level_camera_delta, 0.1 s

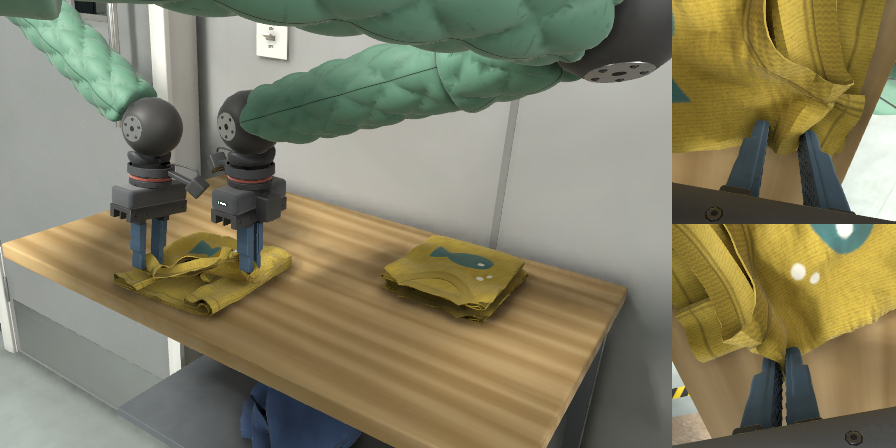R -108 404 844, 0 100 0, 56 1 83, 5. L -277 435 906, -7 99 -10, -56 -12 -82, 25. Base. Camera 1283, 2 37 93, 100 -5 0

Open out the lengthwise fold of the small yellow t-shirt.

R500500500500500500501 L501499502500500500497 B500500500
